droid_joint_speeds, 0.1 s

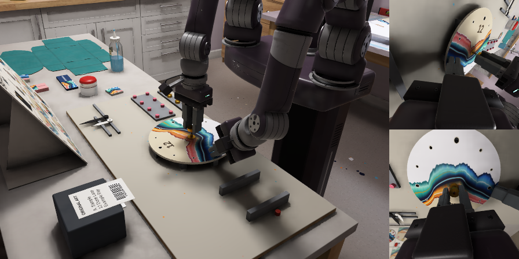R joints -30 27 27 98 0 27 -162, 388 3 76, 1 1 -100, -22 98 0, 25. L joints 15 30 42 94 64 50 -73, 392 118 59, 0 -71 -71, -1 -71 71, 3. Torso joints 715. Base. Camera 862 685 562, -50 -70 -51, -83 56 3

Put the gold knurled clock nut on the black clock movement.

[0.00, 0.00, 0.03, 0.02, 0.00, -0.05, 0.00, 0.80, -0.02, 0.06, 0.05, -0.05, 0.07, -0.03, -0.07, 0.93, 0.000, 0.000, 0.000, 0.00]
